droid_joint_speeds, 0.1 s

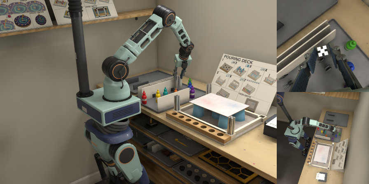R joints 10 47 25 90 17 32 -75, 635 192 975, 20 46 -86, 92 -40 0, 35. Torso joints 428. Base. Camera -726 -1227 1647, 55 75 -37, 80 -60 -4

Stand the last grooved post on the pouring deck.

[-0.01, 0.00, 0.00, 0.00, 0.00, 0.00, 0.01, 0.91, 0.000, 0.000, 0.000, 0.00]
